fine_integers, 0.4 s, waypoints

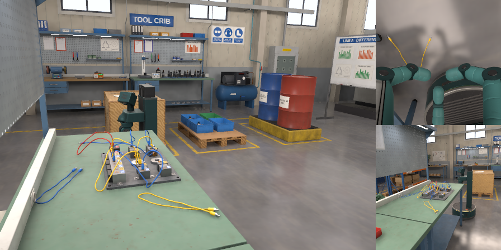R 492 6 429, 0 0 -100, -77 -64 0, 27, tips 0 -22 137, 19 11 137, -19 11 136. Base. Camera 576 2410 1414, -40 -88 -24, -91 41 2
49242,551,42863,28435,-13277,23,2737,0,-2214,13663,1914,1105,13678,-1880,1085,13646,0,0,0

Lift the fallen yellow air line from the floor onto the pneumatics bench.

49311,1633,27071,28524,-13028,-119,2789,0,-2208,13663,1923,1121,13685,-1921,1063,13661,0,0,0
